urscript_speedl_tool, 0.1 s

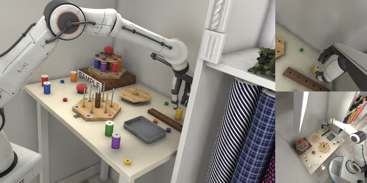R 251 507 1060, 0 100 0, 73 0 68, 44, tips 21 33 176, 34 99 178, 9 99 178, -14 57 94, -31 55 85. Camera 587, 5 41 91, 99 -12 0

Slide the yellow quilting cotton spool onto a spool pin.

speedl(in_tool([0.003, -0.001, 0.069, 0.00, 0.00, 0.00]), a=5)
rq_move(184)
set_thumb([0.001, 0.018, 0.000])
set_index([0.000, -0.027, 0.000])
set_middle([0.000, -0.028, 0.000])
set_ring([0.000, 0.000, 0.000])
set_little([0.000, 0.000, 0.000])
